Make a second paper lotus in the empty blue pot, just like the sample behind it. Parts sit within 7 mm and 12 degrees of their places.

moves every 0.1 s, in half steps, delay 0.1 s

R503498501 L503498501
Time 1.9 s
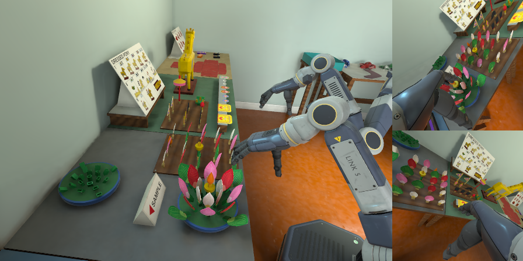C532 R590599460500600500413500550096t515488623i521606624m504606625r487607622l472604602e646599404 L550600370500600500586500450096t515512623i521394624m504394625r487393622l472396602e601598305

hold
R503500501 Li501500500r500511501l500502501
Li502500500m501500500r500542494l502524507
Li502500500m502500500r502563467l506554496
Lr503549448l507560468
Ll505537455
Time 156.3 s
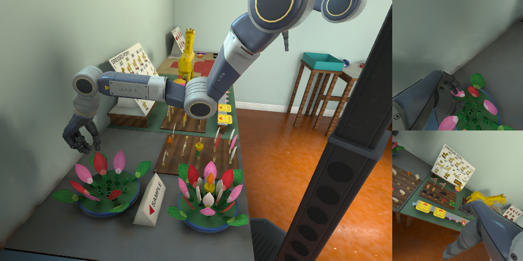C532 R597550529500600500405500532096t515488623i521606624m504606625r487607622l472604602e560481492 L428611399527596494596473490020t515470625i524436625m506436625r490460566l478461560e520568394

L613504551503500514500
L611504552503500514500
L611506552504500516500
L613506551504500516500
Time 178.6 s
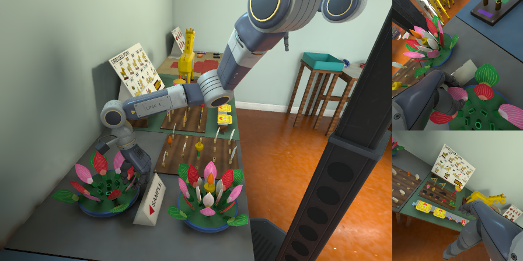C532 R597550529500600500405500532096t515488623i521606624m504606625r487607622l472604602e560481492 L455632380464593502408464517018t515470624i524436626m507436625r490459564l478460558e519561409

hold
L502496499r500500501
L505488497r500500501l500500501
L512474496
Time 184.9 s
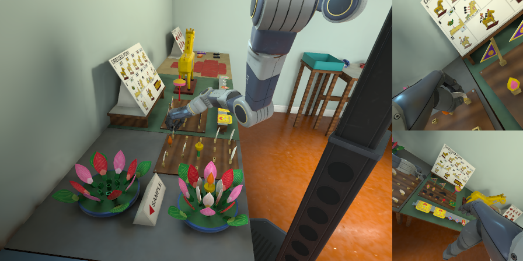C532 R598550529500600500405500532096t515488623i521606624m504606625r487607622l472604602e560481492 L482634473478598503597522491000t515462624i524448626m506446625r490460563l479460556e548570397

L484452488
L465448476501500497500
L443454460500502496500
L420466443499502494500
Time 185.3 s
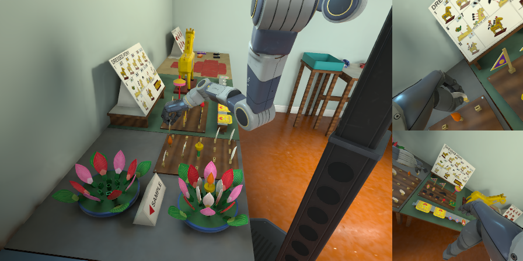C532 R598550529500600500405500532096t515488623i521606624m504606625r487607622l472604602e560481492 L475624468480598503597520490000t515462624i524448626m506446625r490460563l479460556e547572394

L409474431499502494500
L410476423499502494500
L416476418499502494500
L420476413501502493500
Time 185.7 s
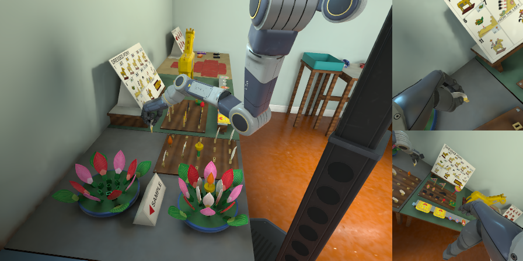C532 R597550529500600500405500532096t515488623i521606624m504606625r487607622l472604602e560481492 L453618450487599502598514488000t515462624i524448626m506446625r490460563l479460556e543573390

L424476409501502493500e484500504
L431476403499502494500
L437476402497504495500
L443476397497504495500
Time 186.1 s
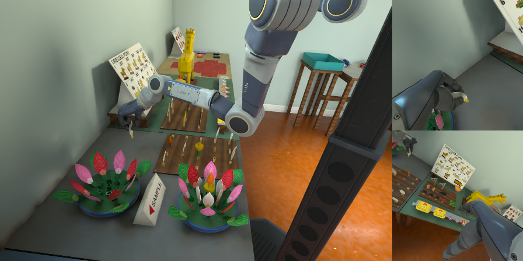C532 R597550529500600500405500532096t515488623i521606624m504606625r487607622l472604602e560481492 L440614432491600502599509487000t515462624i524448626m506446625r490460563l479460556e539573390

L448478394499504494500
L454480393498504492500
L461490392498504492500
L468510393499504494500
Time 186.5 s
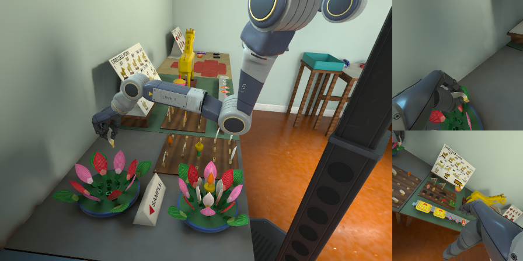C532 R597550529500600500405500532096t515488623i521606624m504606625r487607622l472604602e560481492 L429610408497600501599503484000t515462624i524448626m506446625r490460563l479460556e532572391

L475530398497504495500
L482546406497504495500
L487554425500504496500
L495552453
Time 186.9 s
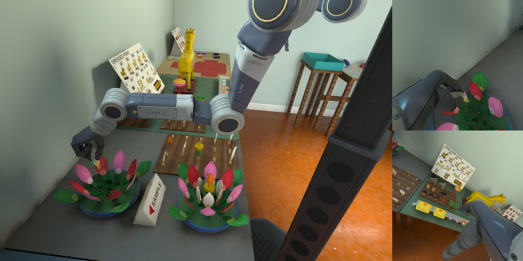C532 R597550528500600500405500532096t515488623i521606624m504606625r487607622l472604602e560481492 L425620388502600501598498481000t515462624i524448626m506446625r490460563l479460556e526571389

L499540476
L502524490497500499500
L502512499
hold
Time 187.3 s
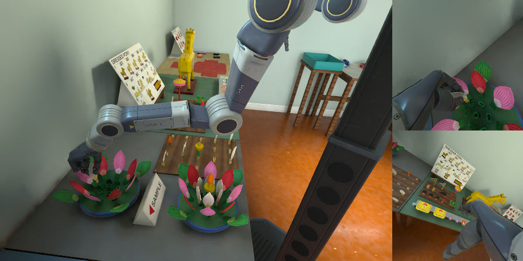C532 R597550528500600500405500532096t515488623i521606624m504606625r487607622l472604602e560481492 L424626385502600500598498480000t515462624i524448626m506446625r490460563l479460556e525571388

hold
hold
L505498502499488498500e502498512
L508500502500480496500
L506500503501486497500
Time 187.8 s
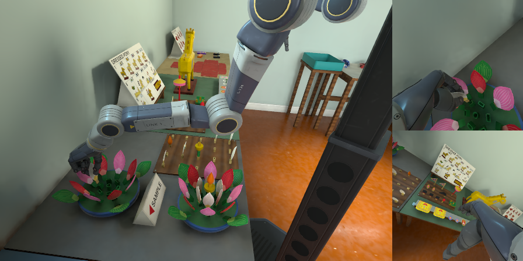C532 R597550528500600500405500532096t515488623i521606624m504606625r487607622l472604602e560481492 L425626386504600500599496488000t515462624i524448626m506446625r490460563l479460556e525571390

L503502501
L502504499
L503504496
L504508498
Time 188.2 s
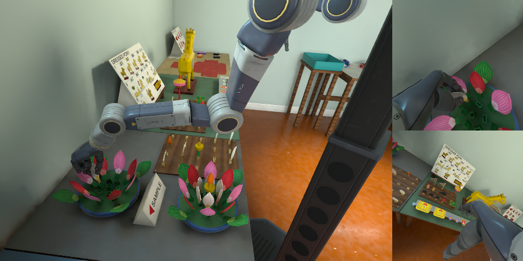C532 R597550529500600500405500532096t515488623i521606624m504606625r487607622l472604602e560481492 L425627386504600500599496490000t515462624i524448626m506446625r490460563l479460556e526571390

L504510498
L504512500
L505514497
L504512498
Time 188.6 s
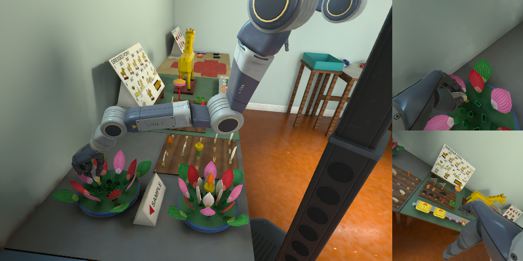C532 R597550529500600500405500532096t515488623i521606624m504606625r487607622l472604602e560481492 L426630386504600500599496490000t515462624i524448626m506446625r490460563l479460556e526571389

L502510499
L502506499
hold
hold
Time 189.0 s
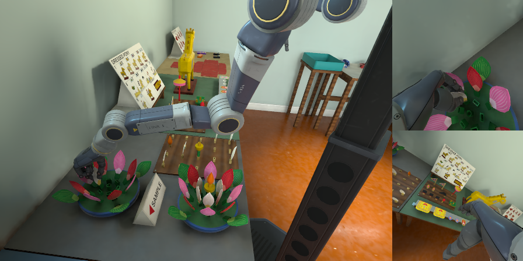C532 R597550528500600500405500532096t515488623i521606624m504606625r487607622l472604602e560481492 L426632386504600500599496490000t515462624i524448626m506446625r490460563l479460556e526571389

hold
hold
L504500498
hold
hold
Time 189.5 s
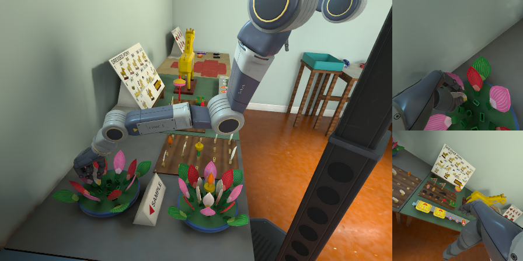C532 R597550529500600500405500532096t515488623i521606624m504606625r487607622l472604602e560481492 L426632386504600500599496490000t515462624i524448626m506446625r490460563l479460556e526572389

hold
Lt500498500
Lt500499500i500501500
Lt500502500i500498500m500498500
Lt500503500i500497500m500497500
Lt500504500i500495500m500495500
